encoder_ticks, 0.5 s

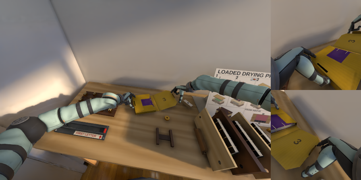R joints 72 84 -76 89 115 -45 24, 566 -359 861, -15 23 -96, 98 17 -11, 61, tips 13 -11 103, 13 89 104, 5 37 62. L joints 72 35 -68 90 50 -41 90, 571 -69 847, -3 -57 -82, -96 25 -15, 52, tips 16 6 103, 14 -81 106, 5 -37 63. Torso joints 194. Base. Head -8 32. Camera 178 -14 1319, 73 -12 -68, -14 -99 3
2870,2998,1186,3063,3359,1534,2321,61,13,-11,103,13,89,104,5,37,62,2869,2442,1271,3074,2616,1578,3071,52,16,6,103,14,-81,106,5,-37,63,194,0,0,2048,1957,2413

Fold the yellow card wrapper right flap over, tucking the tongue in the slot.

2826,2985,1277,3045,3539,1507,2109,60,13,-11,104,13,89,104,5,37,62,2873,2437,1263,3060,2633,1577,3067,49,17,5,104,10,-75,106,5,-37,63,193,0,0,2048,1958,2412
